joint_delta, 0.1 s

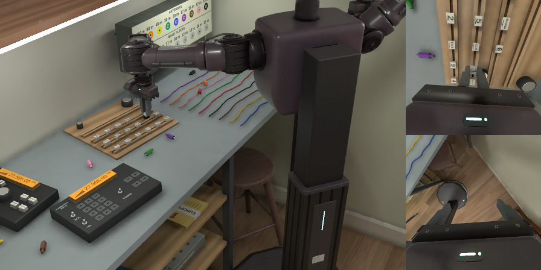R joints 17 135 -7 126 -72 43 123, 326 -394 329, 0 0 -100, 0 -100 0, 110. L joints 81 67 -94 83 -77 -2 47, 480 433 65, 0 1 -100, 85 52 1, 15. Torso joints 805. Base. Camera -1244 736 1038, 81 -25 -53, -31 -95 -3

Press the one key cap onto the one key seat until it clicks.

R502500500501500500500500 L515555515553483498497485 B500500500
